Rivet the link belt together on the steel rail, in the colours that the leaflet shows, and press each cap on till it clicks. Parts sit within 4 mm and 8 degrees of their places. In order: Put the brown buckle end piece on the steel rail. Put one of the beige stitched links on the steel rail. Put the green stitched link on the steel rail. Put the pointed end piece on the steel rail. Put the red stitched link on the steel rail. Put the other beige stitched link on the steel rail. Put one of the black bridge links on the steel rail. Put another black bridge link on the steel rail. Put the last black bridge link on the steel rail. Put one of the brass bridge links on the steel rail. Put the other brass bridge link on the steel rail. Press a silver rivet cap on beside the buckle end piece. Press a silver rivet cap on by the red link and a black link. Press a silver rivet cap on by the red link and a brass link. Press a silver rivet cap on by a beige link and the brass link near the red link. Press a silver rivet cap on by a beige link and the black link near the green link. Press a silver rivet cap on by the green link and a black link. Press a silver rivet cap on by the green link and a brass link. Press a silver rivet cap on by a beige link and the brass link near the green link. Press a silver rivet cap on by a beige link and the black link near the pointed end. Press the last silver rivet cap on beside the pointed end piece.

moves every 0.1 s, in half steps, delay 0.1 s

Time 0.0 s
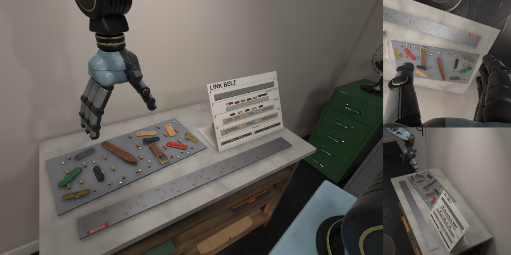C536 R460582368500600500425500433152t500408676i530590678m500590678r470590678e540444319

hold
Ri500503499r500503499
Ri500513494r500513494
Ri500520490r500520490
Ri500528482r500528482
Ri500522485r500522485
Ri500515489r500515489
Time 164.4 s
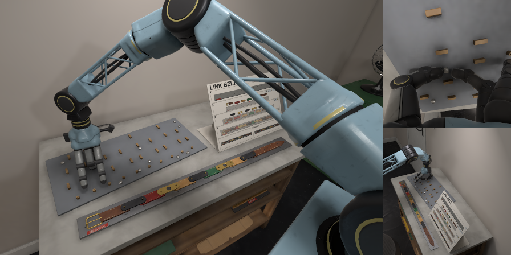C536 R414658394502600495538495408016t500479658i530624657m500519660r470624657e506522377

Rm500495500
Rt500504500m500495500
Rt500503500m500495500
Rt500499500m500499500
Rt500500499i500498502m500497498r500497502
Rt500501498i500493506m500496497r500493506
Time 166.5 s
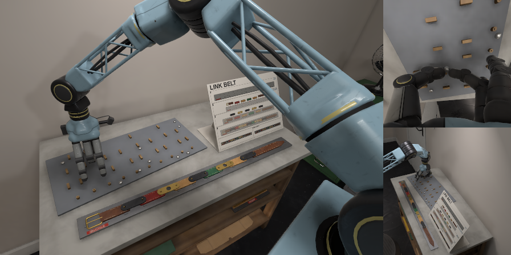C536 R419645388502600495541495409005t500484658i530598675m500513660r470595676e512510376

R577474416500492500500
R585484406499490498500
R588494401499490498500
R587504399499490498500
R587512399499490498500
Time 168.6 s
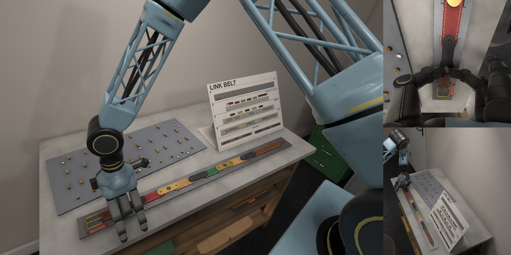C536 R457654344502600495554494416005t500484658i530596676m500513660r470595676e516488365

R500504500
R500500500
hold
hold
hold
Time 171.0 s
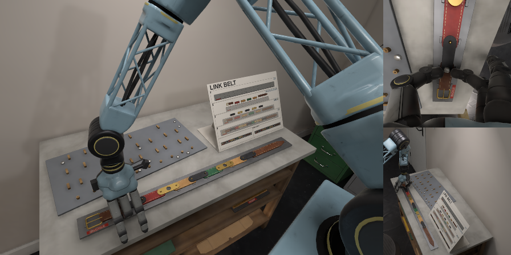C536 R457655344502600495554494416015t500480657i530604672m500518660r470604672e516488365

Rt500499501i500515489r500514490
R500498500i500511491r500509493
R500482500i500508493r500506495
R493464504
R470452519i500503498r500501499
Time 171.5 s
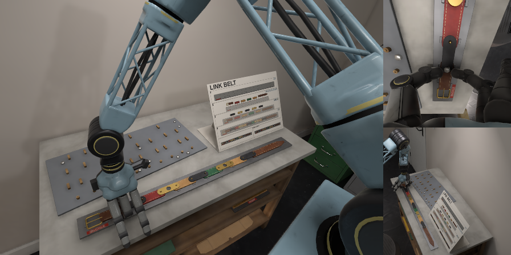C536 R456652344502600495554495416016t500479658i530623658m500518660r470624658e518486365

R443454537r500502498
R416464554
R401472564
R395482570
R393488571
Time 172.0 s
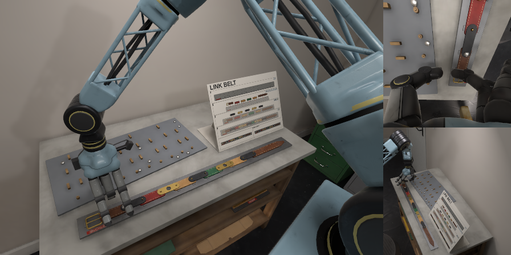C536 R441643355502600495554494416016t500479658i530625657m500519660r470623659e518490368

R392494569
R392498569503500501500
R392506569e444578505
R392510569
R395518570
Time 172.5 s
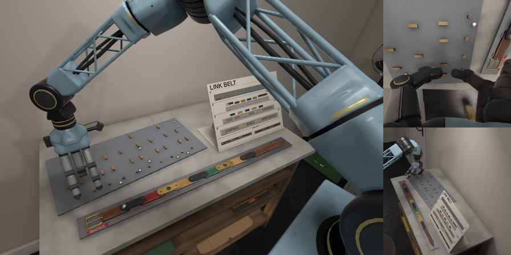C536 R414641373503600494554493416016t500479658i530625657m500519660r470623659e507507371

R399520565
R411528557
R424534548
R448536533
R468534520
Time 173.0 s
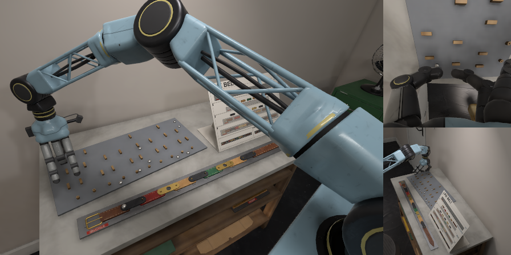C536 R390647388504600494554493416016t500479658i530625657m500518660r470623659e491531368

R487520509
hold
R499500498
R500500500
hold
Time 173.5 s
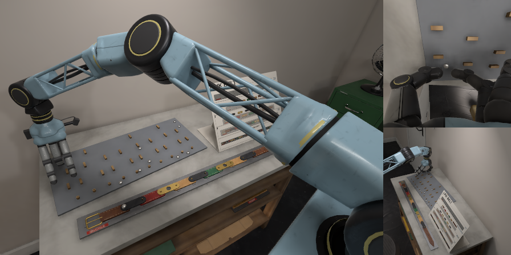C536 R386652391503600495554494416016t500479658i530625657m500518660r470623659e487538366

R500502500500500500500
R500506500499500498500
R500510500498500497500
R500510500496500498500
R502510499
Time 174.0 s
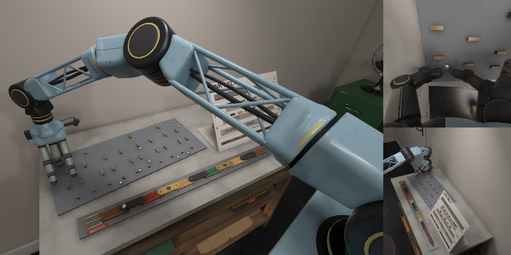C536 R386653391504600494554493416016t500479658i530625657m500518660r470623659e486540365

R503508501497500499500
R500510500
R500510500499500498500
R500510500
R500508500
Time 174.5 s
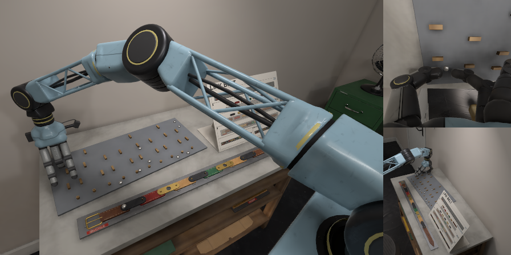C536 R386656391505600492554491416016t500479658i530625657m500518660r470623659e485543365

R500508500
R502508499
R502506499
hold
R500500500
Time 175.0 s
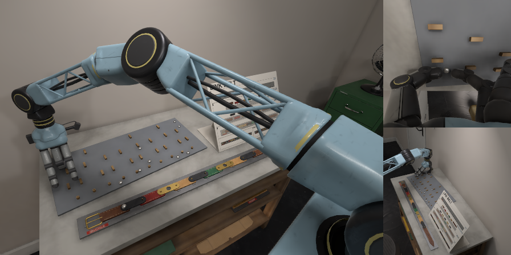C536 R386657391505600493554491416016t500479658i530625657m500518660r470623659e485544365

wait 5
Rt500502500m500498500r500502498
Rt500505500m500495500
hold
Rt500504500m500495500
Rt500504500m500495500
Rm500495500
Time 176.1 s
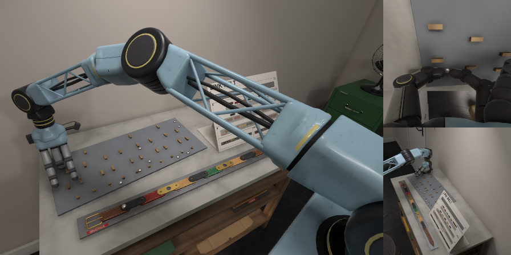C536 R386657391505600492554491416007t500483658i530625657m500514660r470622659e485544365

Rt500500499m500498499r500502498
Rt500501498i500497503m500495497r500499500
Rt500503497i500493506m500493495r500495504
Ri500492506r500493506
R501496502t500505497i500492506m500492496r500494505
